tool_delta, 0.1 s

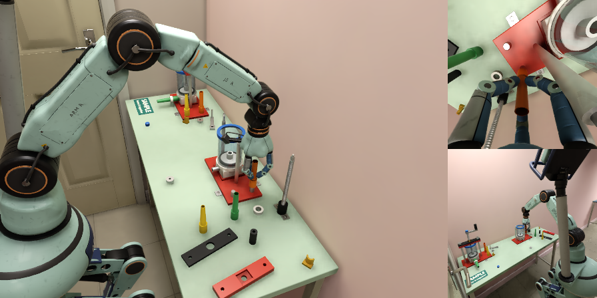R 112 654 744, 1 100 -1, 63 1 78, 11, tips 0 -13 146, 12 7 146, -12 7 146. Base. Camera 741, 2 60 80, 100 -3 0

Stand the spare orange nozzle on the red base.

R500500504500500500489t500513494i485492491m516490490 B500500500
